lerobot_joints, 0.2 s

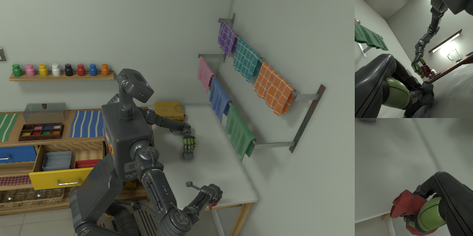R joints 84 96 -111 127 71 -26 2, 355 -325 246, 8 4 -100, 84 54 9, 14, tips 14 26 125, 22 54 126, 4 56 126, -13 49 122, -28 50 109. L joints 44 20 -53 41 143 -99 -111, 427 60 214, -32 -81 -49, 17 46 -87, 0, tips 15 -36 125, 19 -51 126, 3 -51 128, -13 -47 122, -28 -49 109. Torso joints 426. Base. Camera -252 -944 1383, 40 69 -60, 90 -43 10
{"right_j1.pos": 84.1, "right_j2.pos": 95.9, "right_j3.pos": -111.4, "right_j4.pos": 126.8, "right_j5.pos": 71.4, "right_j6.pos": -26.1, "right_j7.pos": 2.3, "right_grip.pos": 15, "right_thumb_x.pos": 13.5, "right_thumb_y.pos": 25.7, "right_thumb_z.pos": 124.6, "right_index_x.pos": 21.5, "right_index_y.pos": 53.9, "right_index_z.pos": 126.1, "right_middle_x.pos": 3.7, "right_middle_y.pos": 55.7, "right_middle_z.pos": 125.6, "right_ring_x.pos": -12.9, "right_ring_y.pos": 48.9, "right_ring_z.pos": 122.3, "right_little_x.pos": -27.8, "right_little_y.pos": 49.6, "right_little_z.pos": 109.2, "left_j1.pos": 43.5, "left_j2.pos": 19.9, "left_j3.pos": -52.6, "left_j4.pos": 40.6, "left_j5.pos": 143.4, "left_j6.pos": -99.3, "left_j7.pos": -110.6, "left_grip.pos": 0, "left_thumb_x.pos": 14.8, "left_thumb_y.pos": -35.8, "left_thumb_z.pos": 124.6, "left_index_x.pos": 19.2, "left_index_y.pos": -51.1, "left_index_z.pos": 125.8, "left_middle_x.pos": 3.1, "left_middle_y.pos": -50.7, "left_middle_z.pos": 127.5, "left_ring_x.pos": -13.0, "left_ring_y.pos": -47.3, "left_ring_z.pos": 121.8, "left_little_x.pos": -28.0, "left_little_y.pos": -49.3, "left_little_z.pos": 109.2, "t1.pos": 426.0, "forward.pos": 0.0, "left.pos": 0.0, "turn_left.pos": 0.0}

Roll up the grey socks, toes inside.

{"right_j1.pos": 84.1, "right_j2.pos": 96.0, "right_j3.pos": -111.4, "right_j4.pos": 126.8, "right_j5.pos": 71.4, "right_j6.pos": -26.1, "right_j7.pos": 2.3, "right_grip.pos": 0, "right_thumb_x.pos": 14.9, "right_thumb_y.pos": 29.7, "right_thumb_z.pos": 123.7, "right_index_x.pos": 21.1, "right_index_y.pos": 52.0, "right_index_z.pos": 125.5, "right_middle_x.pos": 3.8, "right_middle_y.pos": 54.2, "right_middle_z.pos": 124.9, "right_ring_x.pos": -12.4, "right_ring_y.pos": 48.5, "right_ring_z.pos": 121.2, "right_little_x.pos": -27.6, "right_little_y.pos": 50.5, "right_little_z.pos": 109.2, "left_j1.pos": 44.7, "left_j2.pos": 19.4, "left_j3.pos": -52.8, "left_j4.pos": 38.1, "left_j5.pos": 142.9, "left_j6.pos": -101.1, "left_j7.pos": -110.9, "left_grip.pos": 0, "left_thumb_x.pos": 17.4, "left_thumb_y.pos": -60.1, "left_thumb_z.pos": 114.9, "left_index_x.pos": 19.4, "left_index_y.pos": -36.2, "left_index_z.pos": 119.7, "left_middle_x.pos": 4.1, "left_middle_y.pos": -41.5, "left_middle_z.pos": 122.2, "left_ring_x.pos": -13.0, "left_ring_y.pos": -47.1, "left_ring_z.pos": 121.7, "left_little_x.pos": -27.9, "left_little_y.pos": -50.1, "left_little_z.pos": 109.2, "t1.pos": 426.0, "forward.pos": -0.1, "left.pos": -0.1, "turn_left.pos": 0.0}
